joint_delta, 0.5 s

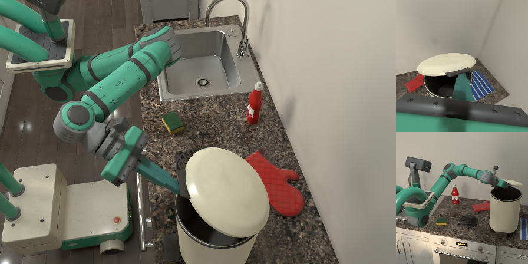R joints 14 117 70 108 116 103 -88, 407 -559 1378, 73 -41 -54, -49 -87 0, 0. Camera 392 -928 2085, 10 59 -80, 99 -17 1

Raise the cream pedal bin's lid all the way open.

R456488423386529439695501
